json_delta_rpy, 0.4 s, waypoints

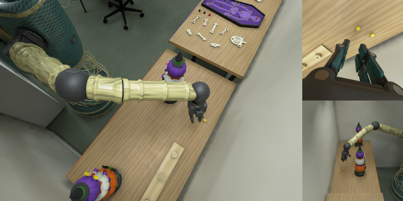R 1007 -385 149, 19 -18 -97, 95 27 14, 26. Base. Camera 809 -649 947, -7 38 -92, 99 15 -1

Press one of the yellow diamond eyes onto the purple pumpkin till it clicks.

{"arm": {"position": {"x": 29.4, "y": 10.3, "z": -79.4}, "rotation": {"roll": -5.0, "pitch": 6.7, "yaw": 9.3}}}
